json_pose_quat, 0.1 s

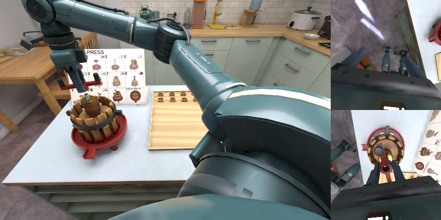R 551 -192 270, 0 0 -100, 85 -53 0, 34. L 413 225 342, 0 0 -100, 0 -100 0, 110. Base. Head -50 41. Camera 84 -64 511, 49 -58 -66, -76 -65 0
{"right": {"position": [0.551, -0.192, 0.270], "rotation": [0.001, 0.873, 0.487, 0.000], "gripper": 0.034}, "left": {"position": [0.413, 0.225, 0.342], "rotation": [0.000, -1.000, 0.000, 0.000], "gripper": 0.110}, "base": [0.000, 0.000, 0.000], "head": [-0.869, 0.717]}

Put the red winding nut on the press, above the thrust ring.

{"right": {"position": [0.551, -0.192, 0.264], "rotation": [0.002, 0.874, 0.486, 0.002], "gripper": 0.025}, "left": {"position": [0.413, 0.225, 0.341]}, "head": [-0.867, 0.717]}
